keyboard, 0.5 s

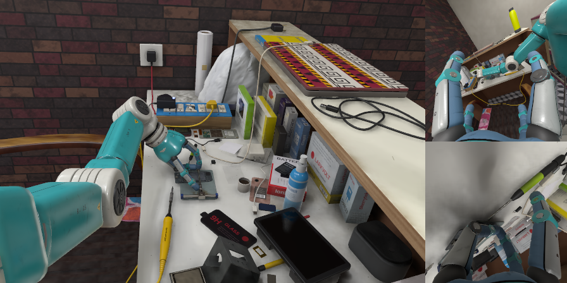R -11 510 730, 71 70 9, 70 -71 0, 0, tips 0 -1 117, 76 0 122, 0 6 122, -77 0 121. L -567 201 391, 97 7 22, 23 -31 -92, 126, tips 0 73 123, 73 0 123, 0 -73 123, -73 0 123. Camera 528, 3 51 86, 100 -7 0

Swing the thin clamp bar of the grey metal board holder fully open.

R> a2 r14 w2 k2 j4 z13 thumb 0 -29 20 index 17 0 -11 middle 0 42 35 ring -16 0 -9
